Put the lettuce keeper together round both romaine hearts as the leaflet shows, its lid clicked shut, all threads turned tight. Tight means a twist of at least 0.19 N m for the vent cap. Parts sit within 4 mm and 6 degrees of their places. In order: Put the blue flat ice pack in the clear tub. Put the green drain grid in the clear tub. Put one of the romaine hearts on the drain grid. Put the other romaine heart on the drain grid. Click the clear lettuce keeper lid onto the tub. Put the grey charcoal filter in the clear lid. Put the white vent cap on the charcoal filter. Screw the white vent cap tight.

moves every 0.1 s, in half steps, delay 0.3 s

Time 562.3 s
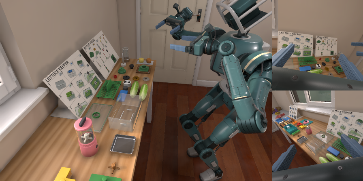C535 R542584528425528440436496577110e585618617 L548577455420507559559497581110e610628376

hold
R500494500 L500496500
R500482500e500482500 L500482500e500482500
R500466500e502466501 L500466500e500466500
R500452500e498454499 L502450501e497452501
R500448500e491452495 L502448501e495450502
R500456500e495458497 L500456500e497456501
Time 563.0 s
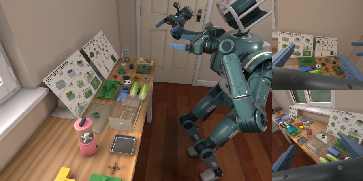C535 R542580528425528440436496577110e585615617 L548573455420507559559497581110e610625376

R500460500e498462499 L498460499e500460500
R500458500e498458499 L498458499e500458500
R500460500e502460501 L500460500e500460500
R500464500e504462502 L500464500e503464499
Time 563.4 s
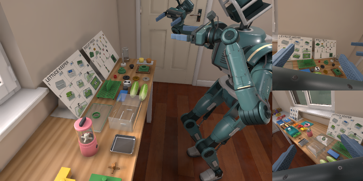C535 R542572528425528440436496577110e584608616 L548565455420507559559497581110e609617376

R500470500e511462506 L500470500e507466499
R500482500e511474506 L500484500e508480497
hold
hold
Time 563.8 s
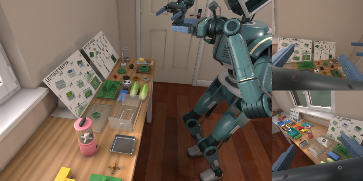C535 R542563528425528440436496577110e584600616 L548556455420507559559497581110e609609376

hold
hold
L504516484
L506538463499498497500
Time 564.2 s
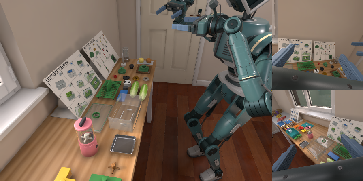C535 R542562528425528440437496577110e586596617 L548556455420507559559497581110e610606376

L510562438497494492500
L513578423495492488500
L512588416491488482500
L512592412490482477500
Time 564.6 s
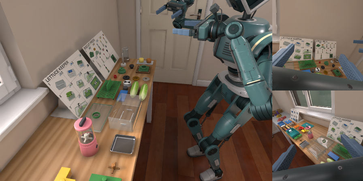C535 R542562528425528440436496577110e586596617 L549561450419509558558497581110e616609374

L513592414489480474500e612476479
L514592417487480473500e587494493
L515594415487480473500e562524507
L514596413488478471500e546542515
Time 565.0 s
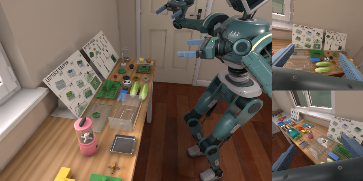C535 R542562528425528440436496577110e586596617 L552579433416523549549495587110e641610366

L515596411488478471500
L516594412487478473500
L517596410487476473500
L517596410489476474500
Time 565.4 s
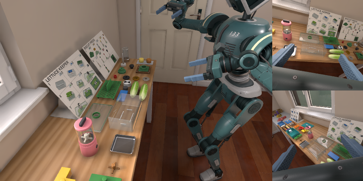C535 R542562528425528440436496577110e585596617 L555600414417545532534495594110e657615368

L517594414490482479500
L516588421492486485500
L513570437496492491500
L509548457
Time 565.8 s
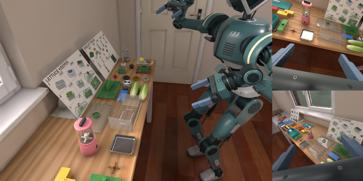C535 R542562528425528440436496577110e586596617 L558617398422560517520498598110e663621371

L505526478
hold
hold
hold
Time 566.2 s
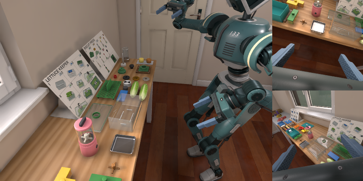C535 R542562528425528440436496577110e586596617 L561629386424564513516500599110e669628376

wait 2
B505503501
B516509502
B529516504
B540522505
B548526506
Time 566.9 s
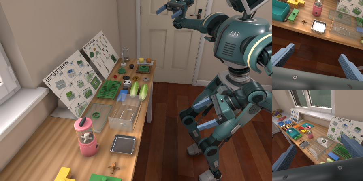C535 R541562527425528440436496577110e585596616 L561630386424564512516500599110e669628376

B554530507
B556531507
B556531507
B552529507
